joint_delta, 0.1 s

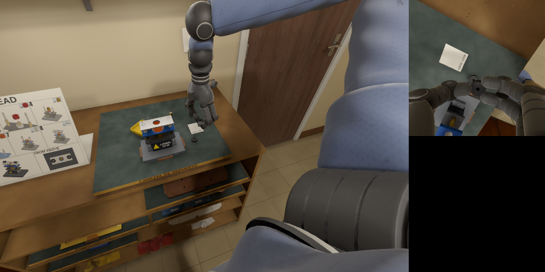R joints 134 57 -133 127 -71 16 -33, 590 -357 118, -1 4 -100, -99 -13 0, 15, tips 0 -21 158, 15 17 159, -15 17 160. Torso joints 629. Base. Camera 122 -54 587, 58 -41 -70, -57 -82 0

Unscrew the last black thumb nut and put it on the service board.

R473537479504509448629485t500505497i500497499m500496498
